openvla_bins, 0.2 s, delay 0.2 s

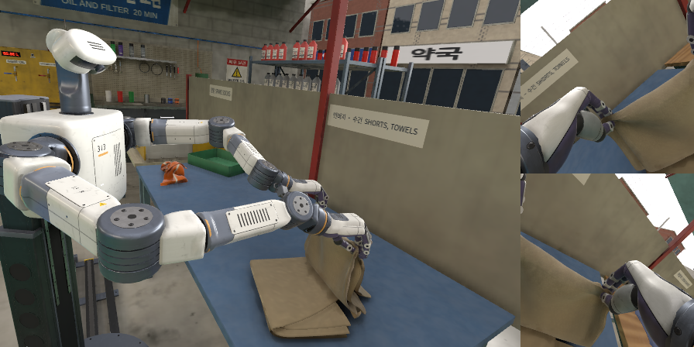R 235 188 740, 41 83 39, 88 -47 7, 0, tips 16 42 122, 21 58 127, 4 55 125, -13 48 121, -28 50 109. L 183 120 931, 41 82 39, -88 47 -7, 3, tips 16 -39 123, 22 -56 127, 4 -58 124, -13 -51 122, -27 -86 110. Base. Camera 580, 8 -95 -30

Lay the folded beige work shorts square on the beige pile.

128 128 128 128 128 129 0 128 128 128 128 127 127 128 128 128 128 128 128 128 128 128 128 128 128 128 128 128 0 128 128 128 128 128 128 128 128 128 128 128 128 128 128 128 128 128 128
